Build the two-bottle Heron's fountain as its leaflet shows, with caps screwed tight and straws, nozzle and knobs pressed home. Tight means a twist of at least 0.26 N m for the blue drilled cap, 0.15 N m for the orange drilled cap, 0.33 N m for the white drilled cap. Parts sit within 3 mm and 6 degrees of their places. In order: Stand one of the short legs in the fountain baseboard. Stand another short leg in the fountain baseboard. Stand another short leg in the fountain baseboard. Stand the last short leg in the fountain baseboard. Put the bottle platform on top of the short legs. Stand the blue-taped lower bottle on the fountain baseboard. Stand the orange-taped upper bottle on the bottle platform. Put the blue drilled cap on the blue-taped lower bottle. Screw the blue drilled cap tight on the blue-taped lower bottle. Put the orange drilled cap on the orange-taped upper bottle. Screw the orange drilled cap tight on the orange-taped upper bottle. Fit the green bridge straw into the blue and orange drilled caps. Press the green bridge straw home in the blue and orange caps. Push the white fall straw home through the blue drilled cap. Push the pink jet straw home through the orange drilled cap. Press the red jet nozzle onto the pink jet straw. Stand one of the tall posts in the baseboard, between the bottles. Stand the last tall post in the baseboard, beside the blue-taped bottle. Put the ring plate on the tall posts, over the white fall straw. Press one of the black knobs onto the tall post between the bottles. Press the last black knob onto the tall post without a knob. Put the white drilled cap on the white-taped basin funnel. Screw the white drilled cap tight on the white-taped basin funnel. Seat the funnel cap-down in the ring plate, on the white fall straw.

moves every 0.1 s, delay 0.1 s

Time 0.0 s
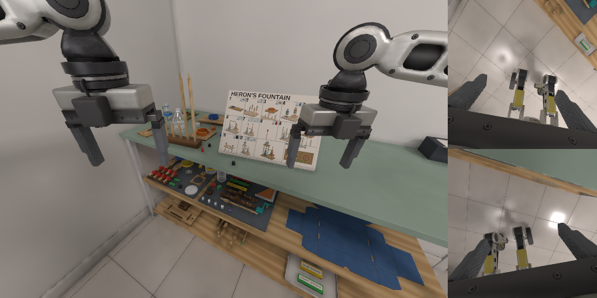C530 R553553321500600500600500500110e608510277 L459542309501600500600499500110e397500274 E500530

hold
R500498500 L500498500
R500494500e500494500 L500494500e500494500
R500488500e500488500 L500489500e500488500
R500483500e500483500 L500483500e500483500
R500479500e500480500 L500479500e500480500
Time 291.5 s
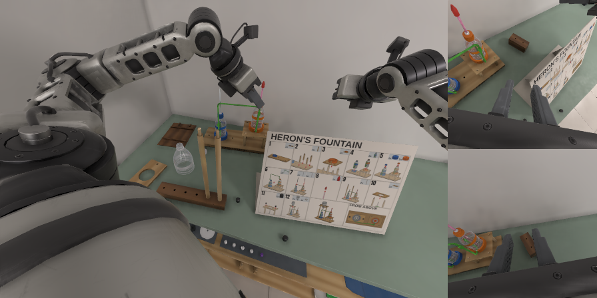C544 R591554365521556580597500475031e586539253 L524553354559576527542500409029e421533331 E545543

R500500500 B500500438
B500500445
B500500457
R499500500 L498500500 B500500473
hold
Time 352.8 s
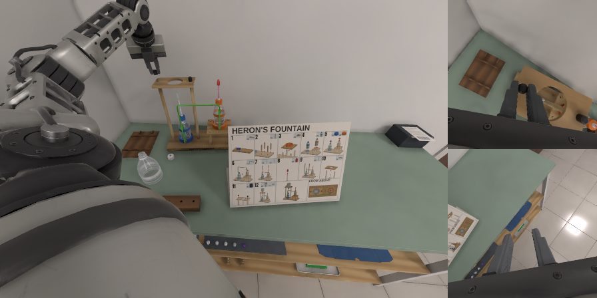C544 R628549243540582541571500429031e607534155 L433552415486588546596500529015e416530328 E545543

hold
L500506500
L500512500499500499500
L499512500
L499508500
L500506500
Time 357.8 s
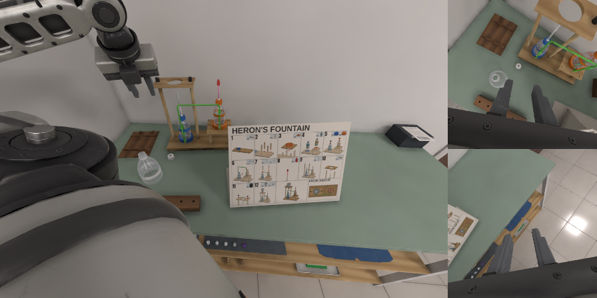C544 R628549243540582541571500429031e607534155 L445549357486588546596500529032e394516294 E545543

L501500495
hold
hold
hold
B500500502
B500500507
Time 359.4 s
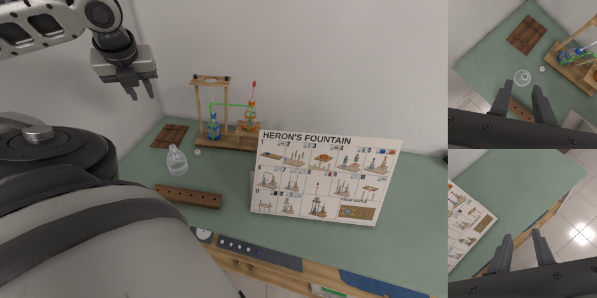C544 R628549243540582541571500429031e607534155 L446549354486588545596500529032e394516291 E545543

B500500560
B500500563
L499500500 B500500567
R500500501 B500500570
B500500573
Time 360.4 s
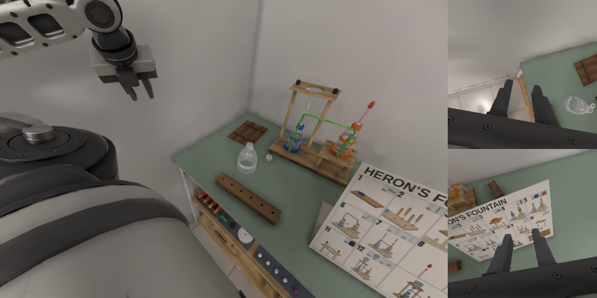C544 R628549243540582541571500429031e607534155 L446549354486588545595500530032e394516291 E545543

B500500584
B500500585
B500500585
B500500585
B500500584
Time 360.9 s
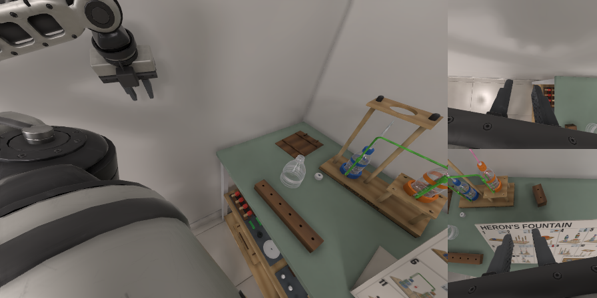C544 R628549243540582541571500429031e607534155 L446549354486588545595500530032e394516291 E545543

B500500584
B500500583
B500500582
B500500580
B500500578
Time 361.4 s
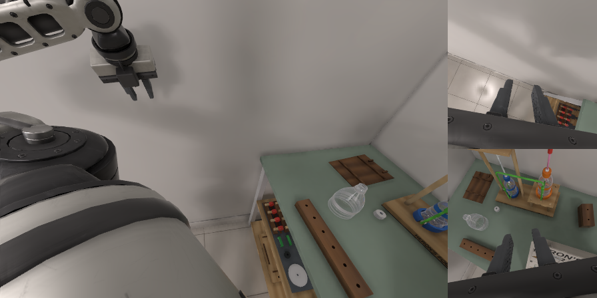C544 R628549243540582541571500429031e607534155 L446549354486588545595499530032e394516291 E545543

B500500576
B500500574
B500500571
B500500567
B500500564
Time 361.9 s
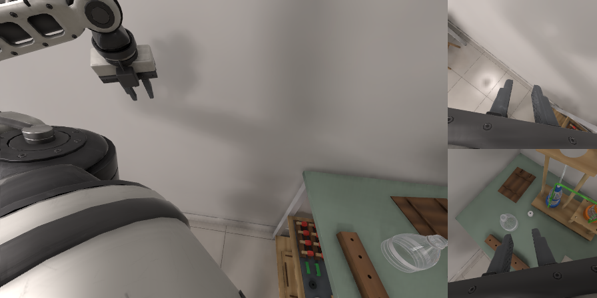C544 R628549243540582541571500429031e607534155 L446549354486588545595499530032e394516291 E545543

B500500560
B500500556
B500500552
R500500499 L501500500 B500500549
B500500544
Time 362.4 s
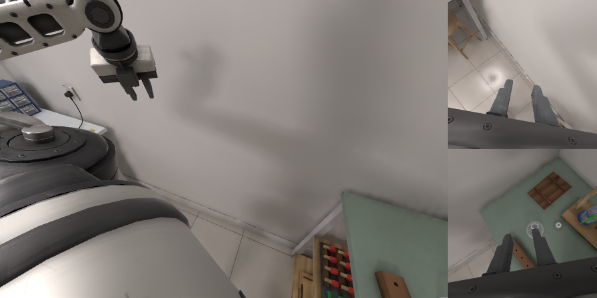C544 R628549243540582541571500429031e607534155 L446549354486588545595499530032e394516291 E545543

B500500539
B500500534
B500500529
B500500524
B500500519
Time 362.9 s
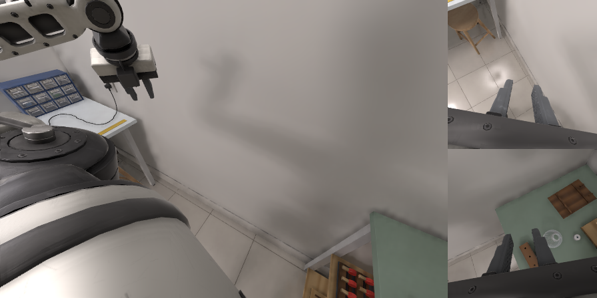C544 R628549243540582541571500429031e607534155 L446549354486588545595500530032e394515292 E545543

R500500499 L501500500 B500500514
B500500509
hold
hold
hold
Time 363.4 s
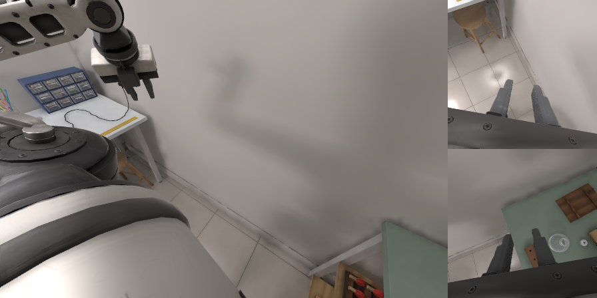C544 R628549243540582541571500429031e607534155 L446549354486588545595500530032e394515292 E545543

E494500
E476499
E449497
E418494
E389492
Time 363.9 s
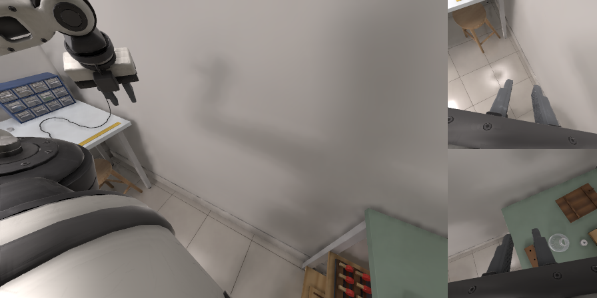C543 R625549259535582546579500439031e616534169 L430549346480588543591500542032e387516278 E538543

E366490
E350489
E342488
E342488
E351489
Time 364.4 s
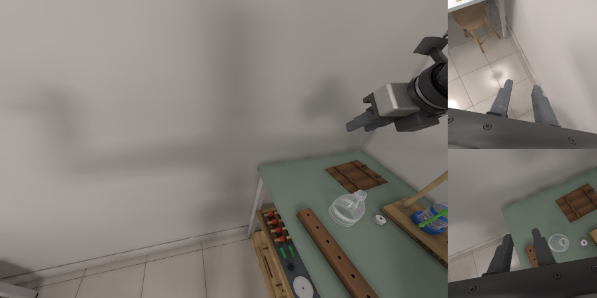C540 R570551335494582557599500511031e625536264 L369550264456588518536500593032e385517185 E494540

E368491
E392492
E421494
E454497
hold
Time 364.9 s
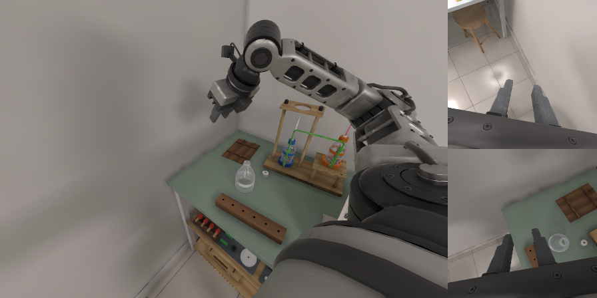C537 R493552355461582542574500568031e580537330 L374551179454588488474500597032e433518124 E458537

hold
hold
hold
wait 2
R509508506499496497523
R518517513497492493500
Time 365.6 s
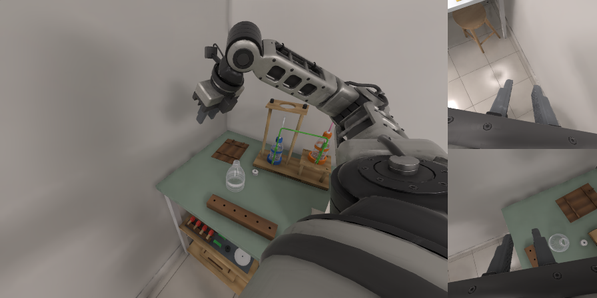C537 R487552354459582540571500571031e575537334 L376551173455588486470500595032e438518121 E455537

R525525518496490492500
R528531520496489492500
R530534521496490492500
R530535521497490492500
R528536521497490492500
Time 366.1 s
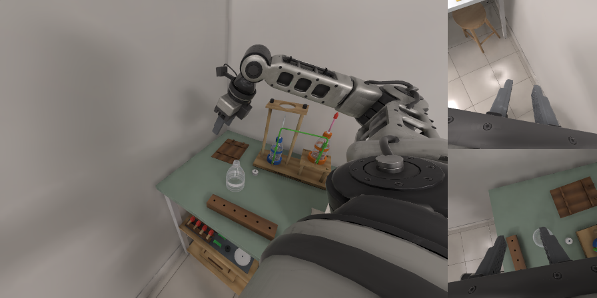C537 R501566364465590528557496582054e586533326 L376551173455588486470500595032e438518121 E455537

R528537521497491492500
R528538520497491492500
R527539519497491492500
R526539519497491492500
R526539519497490492500
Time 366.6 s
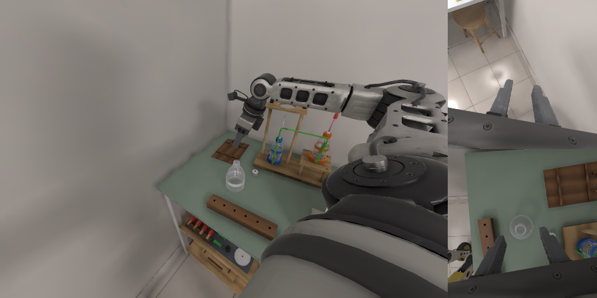C537 R516587375475595516540495592054e588533324 L376551173455588486470500595032e438518121 E455537

R525540518497490492500
R524541517497491492500
R523542517497491492500
R523542516497491492500
R522543515497491492500
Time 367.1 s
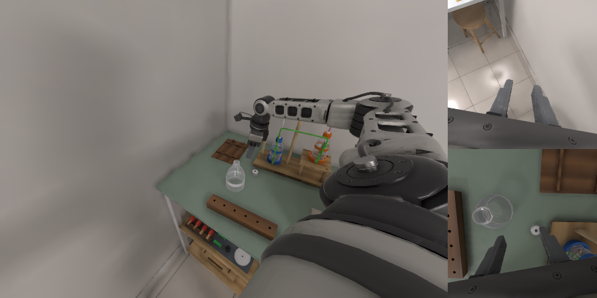C537 R530609385487599506522496598054e583540328 L376551173455588486470500595032e438518121 E455537

R519542514497491493500
R514538509498493494500
R508531505499495495500e485513505
R503517502500497497500
R501505501
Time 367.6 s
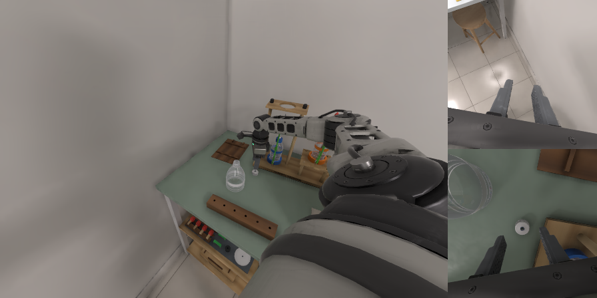C537 R539631391499600500507500600054e573551333 L376551173455588486470500595032e438518121 E455537

hold
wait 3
R499499500
hold
R499500501
hold
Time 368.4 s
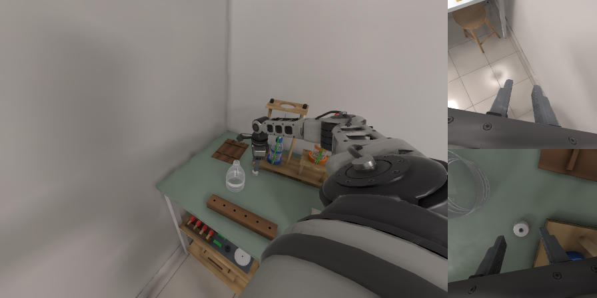C537 R539632391500600500506500600054e573551333 L376551173455588486470500595032e438518121 E455537

hold
hold
R502512497
R504524495
R504526496
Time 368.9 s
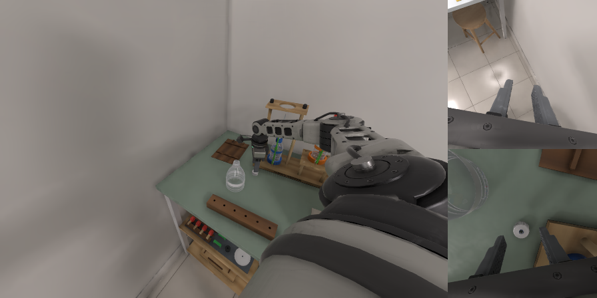C537 R539636391500600500506500600054e572552333 L376551173455588486470500595032e438518121 E455537

R502521499
R500513500
hold
hold
hold
R500500500500500500460
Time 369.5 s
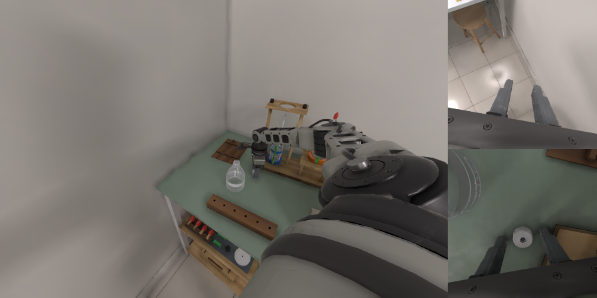C537 R540643390500600500506500600054e570556333 L376551173455588486470500595032e438518121 E455537

R500500500500500500460
R500500500500500500460
R500500500500500500490
R500494500500499500490
R500484500500498500490
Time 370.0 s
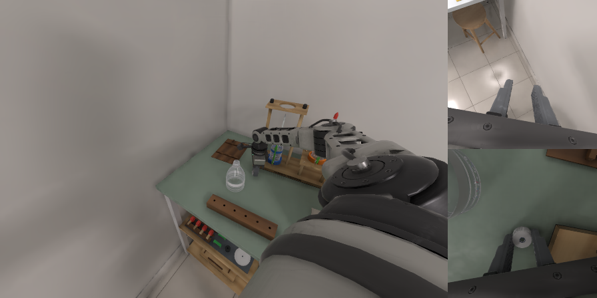C537 R540643390500600500506500600029e570556333 L376551173455588486470500595032e438518121 E455537

R497474498500495500500
R492466495499490500500
R487460492499485500500
R483458489500483500500
R479458487500482500500
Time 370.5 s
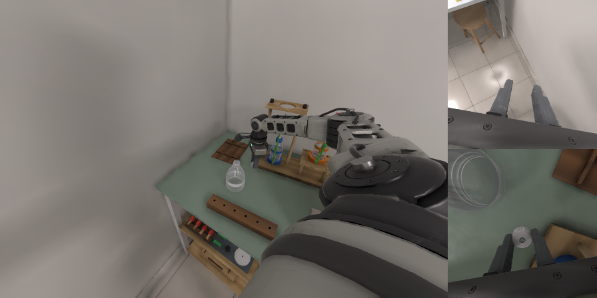C537 R536626387500600500488500599029e575549332 L376551173455588486470500595032e438518121 E455537

R477459486499482500500
R475462484499482500500
R472464482500481500500
R471471481500480500500
R469480480499480500500
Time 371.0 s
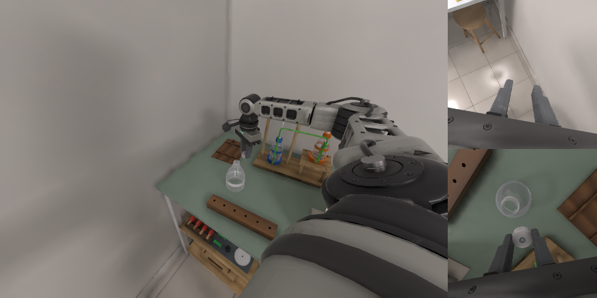C537 R522604379500600501454499589029e577543332 L376551173455588486470500595032e438518121 E455537

R473493483499483500500
R484508490500488500500
R494514496500493501500e498501501
R498509499500497501500
hold
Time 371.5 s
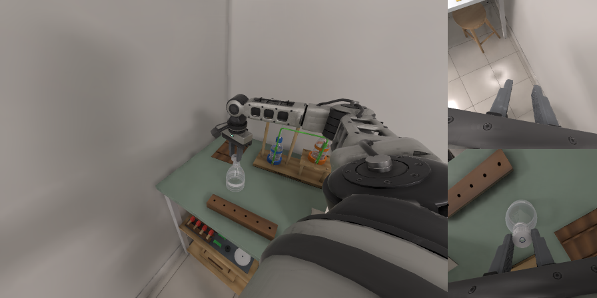C537 R512604372500600500434500575029e573545334 L376551173455588486470500595032e438518121 E455537

R500501500
hold
hold
hold
R503501500
R506503500499500499500
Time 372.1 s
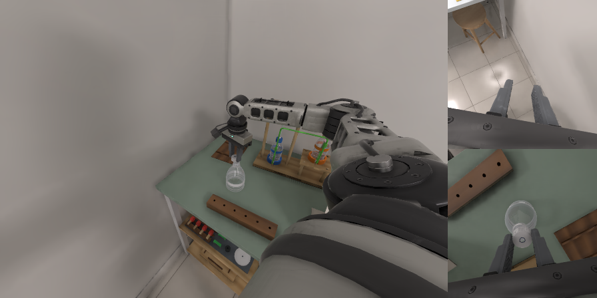C537 R512605372500600500434500575029e573545334 L376551173455588486470500595032e438518121 E455537

R505504500
R502504500
R500505500
R500506500
R500506500
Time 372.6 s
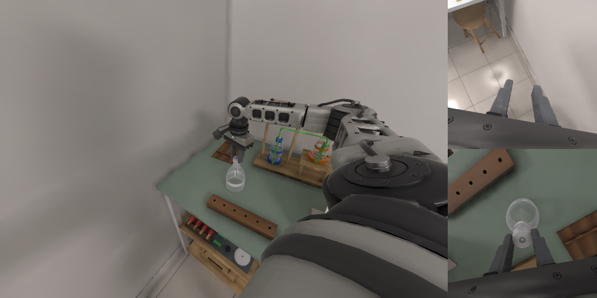C537 R514607372500600499434501575029e574545334 L376551173455588486470500595032e438518121 E455537

R499506500
hold
R500501500
hold
hold
hold
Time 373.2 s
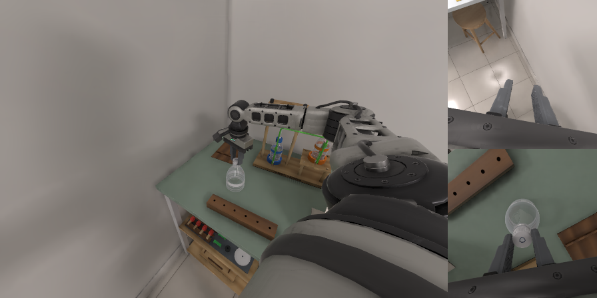C537 R514609373500600499434501575029e574545334 L376551173455588486470500595032e438518121 E455537

R500502500
R500503500
R500503500
R500503500500503500500
R500502500500520500500
R500502500500539500500
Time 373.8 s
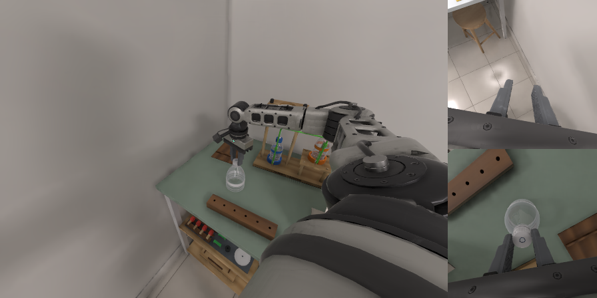C537 R514610373500600499435501576029e574546334 L376551173455588486470500595032e438518121 E455537

R501502500500548500500
R501502500500549499500
R501502500500549499500
R501502500499550500500
R501502500499550500500
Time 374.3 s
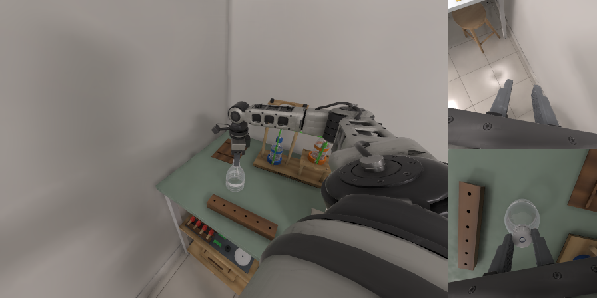C537 R514610373500600500513500599029e574546333 L376551173455588486470500595032e438518121 E455537

R500502500499549499500e499497501
R500502499500549499500
R501502500500550500500
R501502500499549500500
R500502500499549500500
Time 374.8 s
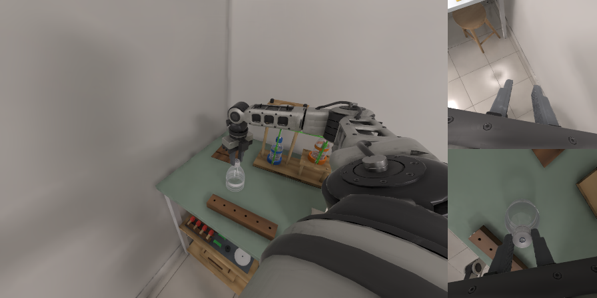C537 R514610373500600500587500549029e574546333 L376551173455588486470500595032e438518121 E455537

R500502499500549500500
R500502499500549500500
R500502499500549500500
R500502500500546500500
R500502500500529500500
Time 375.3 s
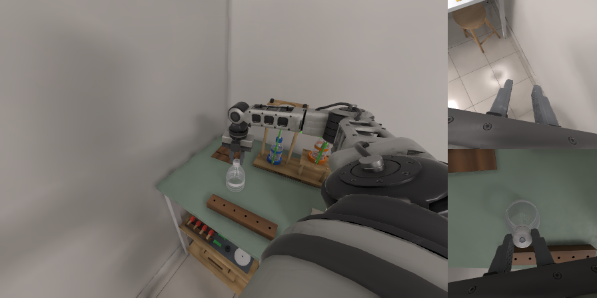C537 R514610373501600500592499460029e574547333 L376551173455588486470500595032e438518121 E455537

hold
hold
hold
R500496500500500500500
R500490500
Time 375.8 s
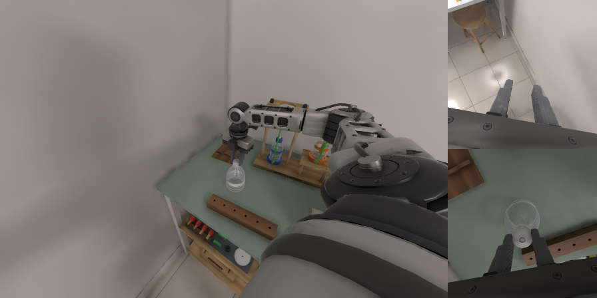C537 R514610373501600500578499438029e574547333 L376551173455588486470500595032e438518121 E455537

R499485500
R500486500
R500491500
hold
hold
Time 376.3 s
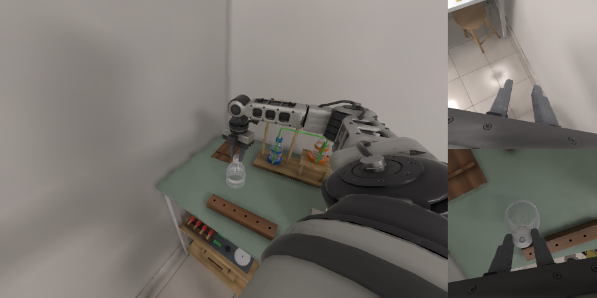C537 R514605372500600500578500438029e574546333 L376551173455588486470500595032e438518121 E455537

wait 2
R509487495500495500500
R518474490500490500500
R524464486500489500500
R527460483499488500500
R528458482499488500500
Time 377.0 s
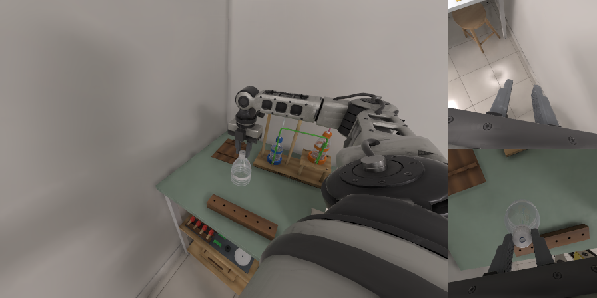C537 R521595369500600500585500447029e581539330 L376551173455588486470500595032e438518121 E455537

R526456481499489500500
R522455480499488500500
R519455479500488500500
R514454477500488500500
R508456476499489500500
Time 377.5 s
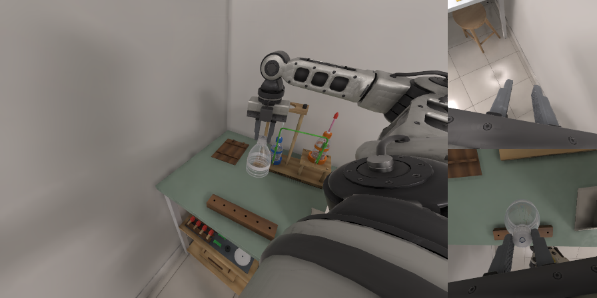C537 R534571358500600500595500468029e594527319 L376551173455588486470500595032e438518121 E455537

R502467482499492499500
R499479488499494499500
R497485491500496500500
R496486491500496500500
R496485491500496500500
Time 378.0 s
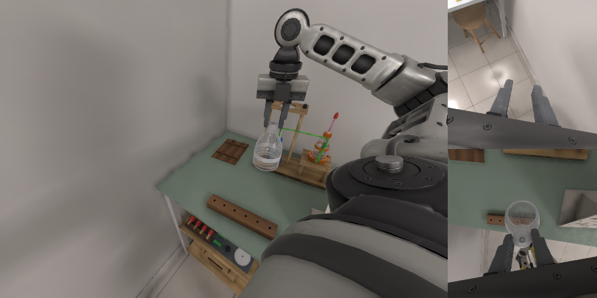C537 R535554349501600500598499482029e595526318 L376551173455588486470500595032e438518121 E455537

R496485491500496500500e496497503
R494486491499496500500e497490501
R491487490499496500500e495485502
R490488490500496500500e496485501
R490487491500496501500e498479497
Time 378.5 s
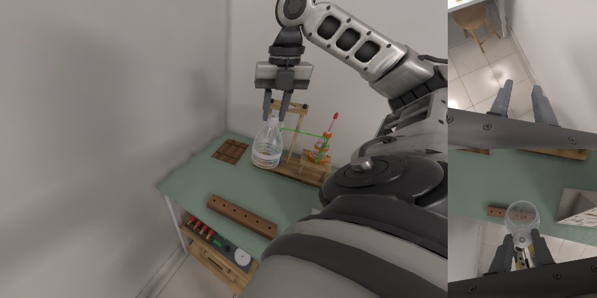C537 R532547344501600499599499490029e592523320 L376551173455588486470500595032e438518121 E455537

R490486491500496501500e499473493
R487485489500495500500e497463489
R481484487500493500500e493455486
R481486488500493501500e491464489
R490493493e495486496
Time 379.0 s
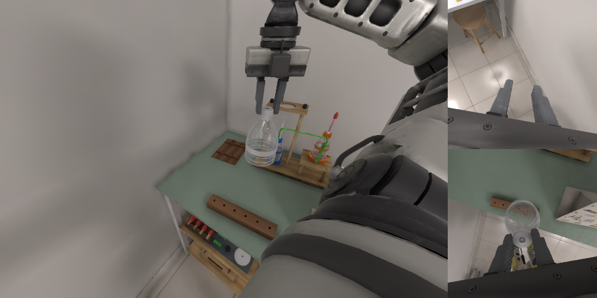C537 R525539338501600500600499500029e590505315 L376551173455588486470500595032e438518121 E455537

hold
hold
hold
hold
hold
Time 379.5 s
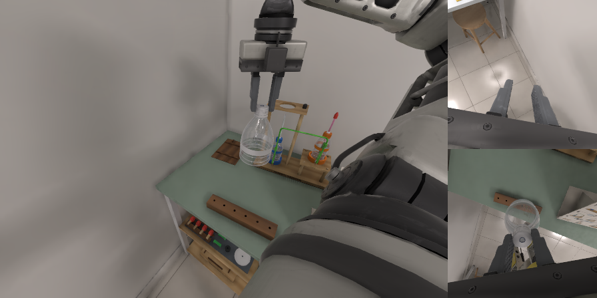C537 R523537336500600500600500503029e589502314 L376551173455588486470500595032e438518121 E455537

hold
hold
B500500497
B500500494
B500500491
B500500489
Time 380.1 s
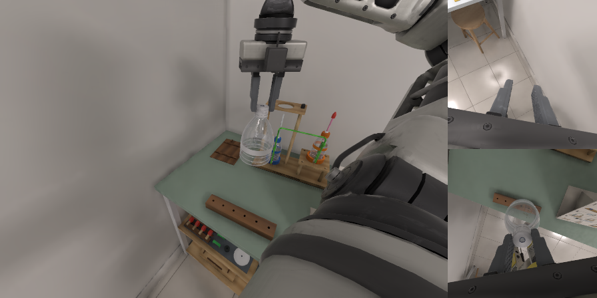C537 R523537336500600500600500503029e588502315 L376551173455588486470500595032e438518121 E455537

B500500487
B500500486
B500500485
B500500484
B500500483
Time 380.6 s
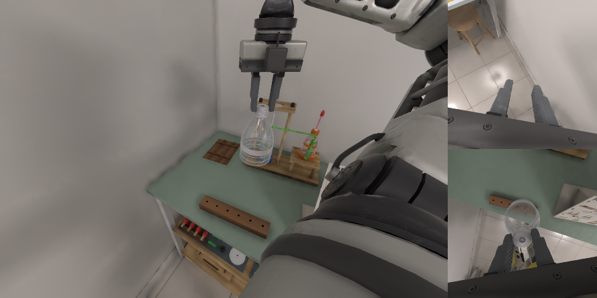C537 R523537336500600500600500503029e588502315 L376551173455588486470500595032e439518120 E455537

B500500483
B500500484
B500500486
B500500487
B500500489
